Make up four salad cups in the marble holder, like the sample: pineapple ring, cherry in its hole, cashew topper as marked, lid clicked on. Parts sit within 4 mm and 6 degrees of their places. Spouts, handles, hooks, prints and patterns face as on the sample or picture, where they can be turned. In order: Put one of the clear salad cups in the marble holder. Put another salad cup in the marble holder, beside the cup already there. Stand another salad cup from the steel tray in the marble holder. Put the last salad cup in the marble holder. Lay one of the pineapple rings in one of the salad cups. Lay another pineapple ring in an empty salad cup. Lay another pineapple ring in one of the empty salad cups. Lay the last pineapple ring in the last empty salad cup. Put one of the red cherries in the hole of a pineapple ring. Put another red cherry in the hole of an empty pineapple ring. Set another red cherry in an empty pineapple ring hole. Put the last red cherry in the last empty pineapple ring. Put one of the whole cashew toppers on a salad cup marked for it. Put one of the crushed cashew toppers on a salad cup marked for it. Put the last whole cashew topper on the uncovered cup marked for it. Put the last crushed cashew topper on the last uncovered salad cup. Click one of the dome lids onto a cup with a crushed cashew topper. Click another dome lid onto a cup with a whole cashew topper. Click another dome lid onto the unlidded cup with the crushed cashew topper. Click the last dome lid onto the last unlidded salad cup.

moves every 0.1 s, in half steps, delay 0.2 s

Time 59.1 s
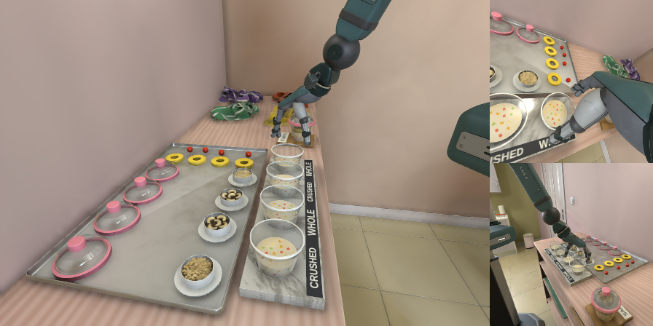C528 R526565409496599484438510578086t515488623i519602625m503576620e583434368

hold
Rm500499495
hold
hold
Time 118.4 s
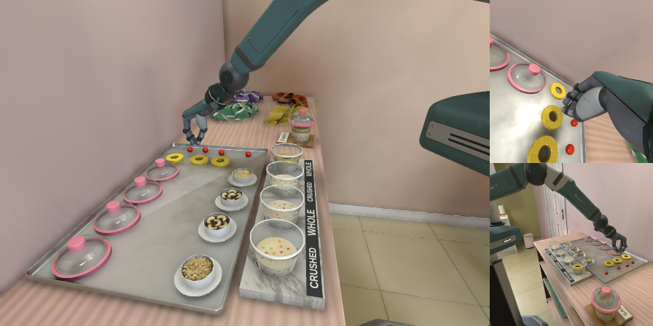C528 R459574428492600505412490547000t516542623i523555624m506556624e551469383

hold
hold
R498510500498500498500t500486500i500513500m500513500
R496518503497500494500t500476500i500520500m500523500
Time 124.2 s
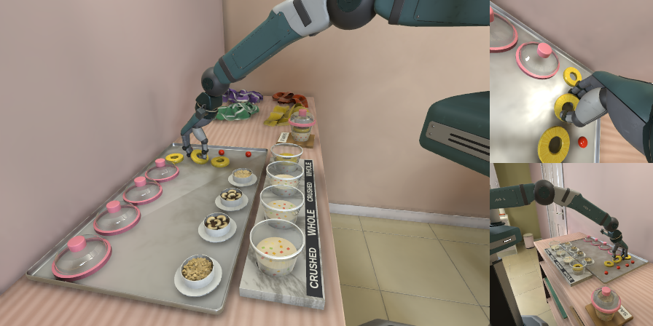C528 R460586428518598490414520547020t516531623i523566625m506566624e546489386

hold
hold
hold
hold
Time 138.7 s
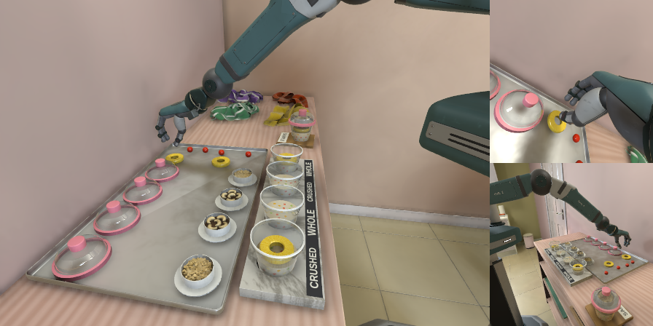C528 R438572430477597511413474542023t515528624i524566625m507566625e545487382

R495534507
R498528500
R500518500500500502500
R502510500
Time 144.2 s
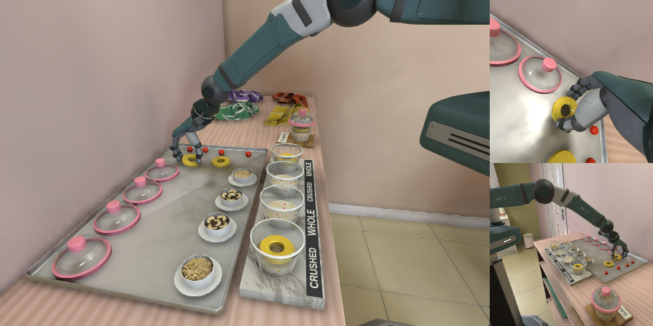C528 R452587425504600498411504545052t515513624i524580625m507580625e545487383

hold
hold
R504504499
R506504497500500498500t500505500i500498500m500498500
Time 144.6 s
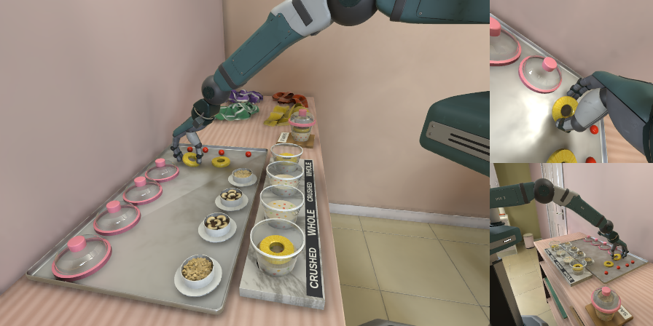C528 R453587425504600498411504545053t515513624i524580625m507580625e545487383

R506504497t500507500i500497500m500497500
R504502499500500498500t500505500
R504502499499500496500t500505500i500498500
R504504499497500496500t500504500i500497500m500497500
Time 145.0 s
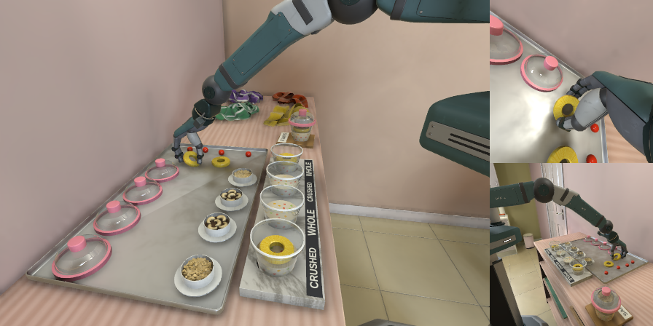C528 R454587425505600497411506545046t515517624i524578625m507578625e545486383

R502502500497500494500t500504499i500497500
R502500500497500492500i500497500m500497500
R498500500496500491500t500504500i500498500
R496498501496500491500t500504500i500497500m500497500
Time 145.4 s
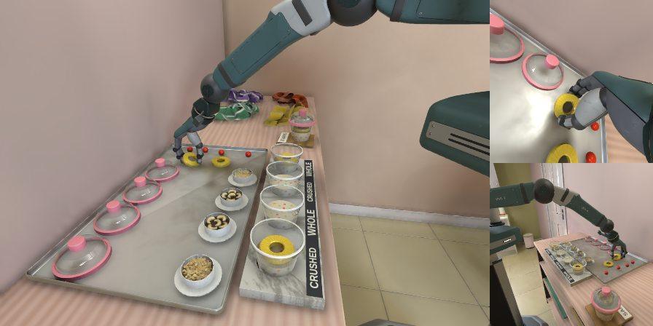C528 R454587424509599495411511545039t515521624i524575625m507575625e545488383

R496496501497500492500t500504500i500497500
R496496503497500494500t500504500i500496500m500497500
Rt500504500i500497500m500497500
R500498500500500498500i500497500m500497500
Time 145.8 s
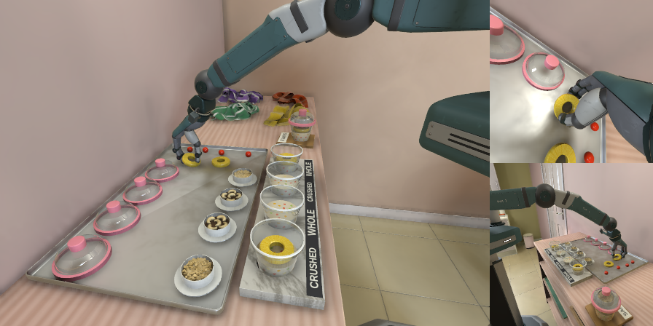C528 R454587424516598492412517544032t515525624i524571625m507572625e545493383

Rt500504499i500497499m500497499
Rt500504499i500497499m500497499
Ri500497500
R498498502500500498500
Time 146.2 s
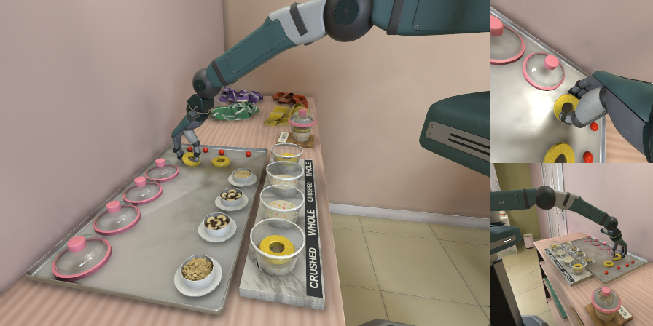C528 R454586424516598492412518544024t516529623i524568624m507568624e545494383

R498496502t500502500m500499500
R496496503498500498500t500502500i500498500m500498500
R494494503
Rt500502500i500498500m500498500
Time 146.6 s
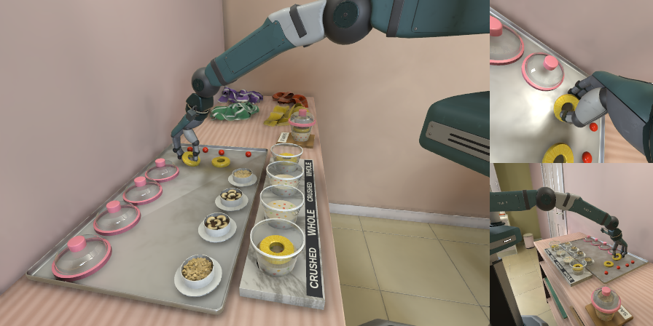C528 R453586425518598491412520544020t516531623i524566625m506566624e545496383

R500498500500500500500t500502500
Rt500501500
Rt499500501i500497500m500492501
Rt499500501m500497501
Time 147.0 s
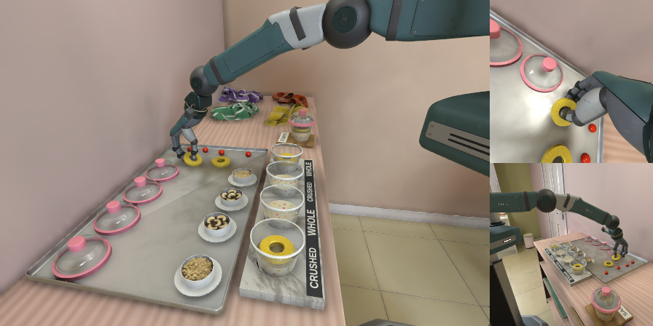C528 R453585425518598491412520544017t516533623i524564625m506564624e545497383

Rt499501501i500496501m500496501
Rt500503500i500496500m500497500
Rt500504500i500496500
Rt500502499i500498499
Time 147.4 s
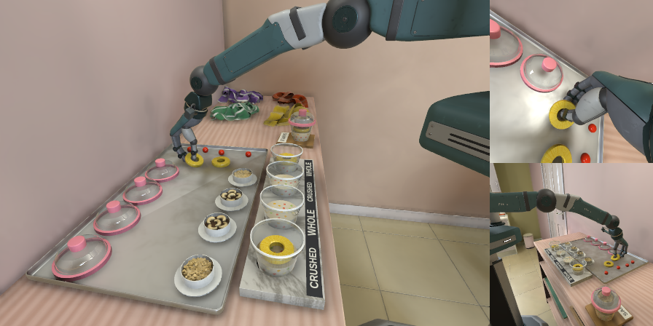C528 R453585425518598491412520544011t515533624i524560626m507559626e545497383

Rt501505498i499497499m500497498
Rt501506498i499497499
hold
Rm500499500
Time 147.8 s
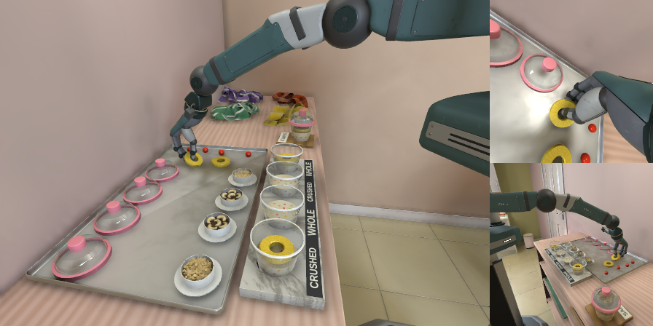C528 R453585425518598491412520544003t516538623i523556625m507556624e545497383

Rt500501500
hold
hold
R500496500503500506500
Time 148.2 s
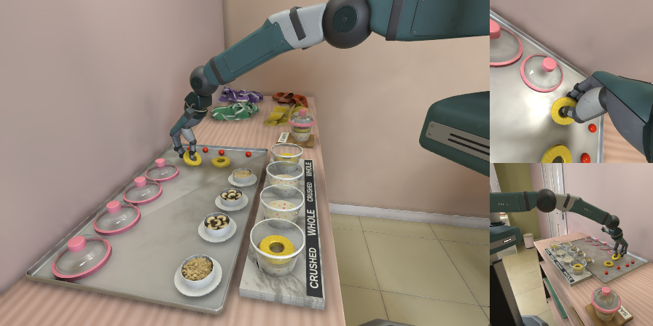C528 R453585425518598491412520544000t516540623i523555624m507555624e545497383

R502492500506500511500
R504486499506500511500m500499500
R502484500506500509500
R500484500506500511500
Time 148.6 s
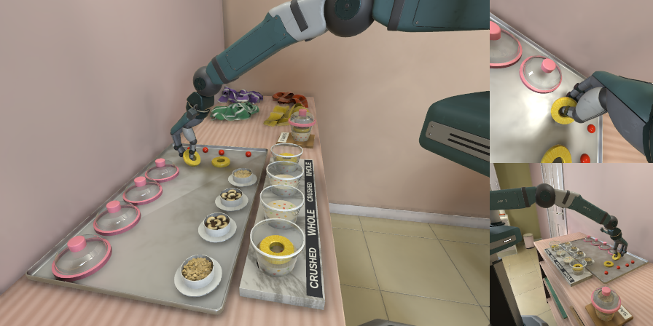C528 R453584425512599494411513544000t516540623i523555624m507555624e545489383

R502482500506500513500t500501500i500499500
R504478497506500513500
R504478497506500513500
R502480500506500513500m500499500
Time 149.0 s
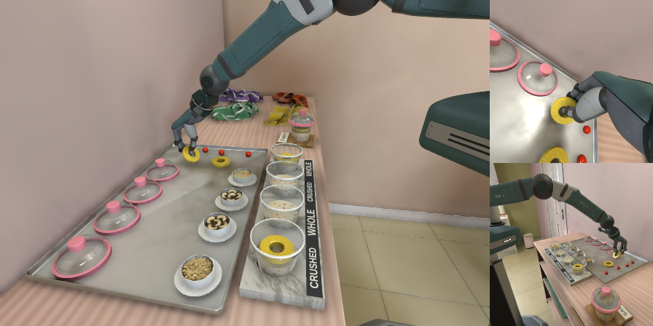C528 R453580425502600499411503545000t516540623i523555624m507555624e547480382

R502480500506500511500t500502500i500499500
R502484500504500509500
R502488500503500508500
R502492500i500498500m500499500
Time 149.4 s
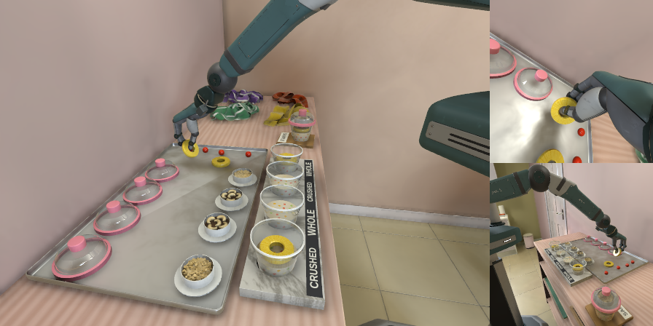C528 R453576425494600503411493545000t516541623i523555625m507554624e548474382

R502496500500500502500t499500500i500499500
Rt500499500
R500500500
hold
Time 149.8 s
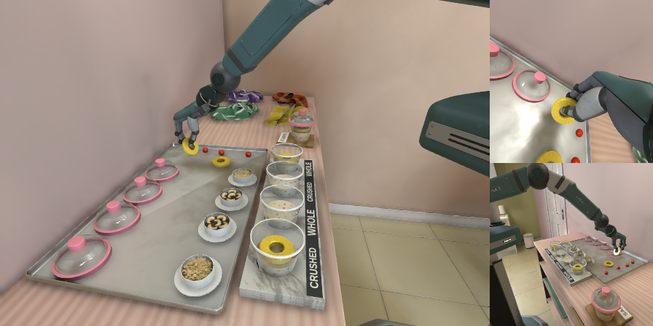C528 R453575425491600504411491545000t515540623i523554625m507554625e549473381

Rt500499500
R500496500t500499501i500501501m500501501
R500482500t500499501i500502501m500503501
R504466497i500502500
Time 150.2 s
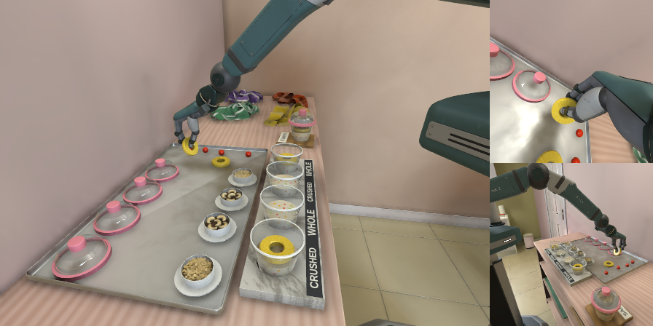C528 R453574425492600504411491545001t515539624i523555625m507554625e548473381

R522458486
R542458474
R562468460500498502500
R576480448
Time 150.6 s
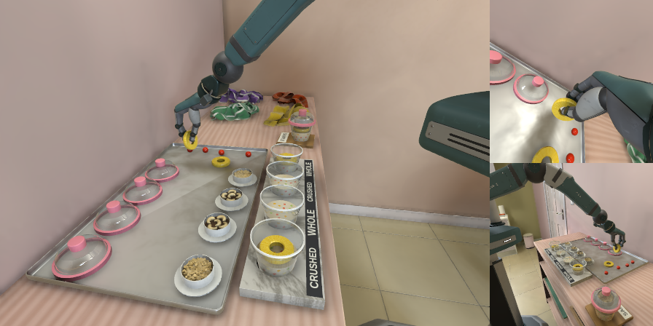C528 R458566422491600504411490545004t515538624i523556625m507556626e552463379

R583488444500498502500
R585490444500496500500
R585490444500496500500
R585492442
